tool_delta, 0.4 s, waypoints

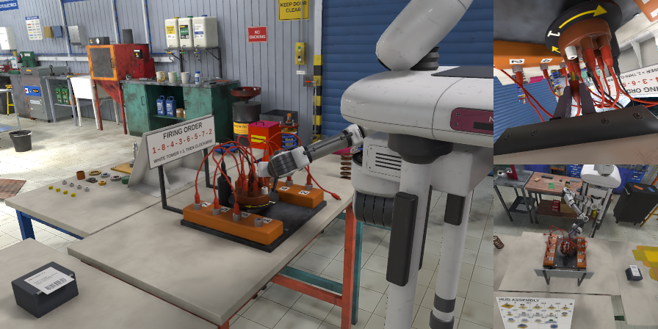R 61 471 1333, -16 42 89, -99 -6 -15, 16. Base. Camera 662, -1 31 95, 100 4 0

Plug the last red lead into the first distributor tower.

R496506538500490493484
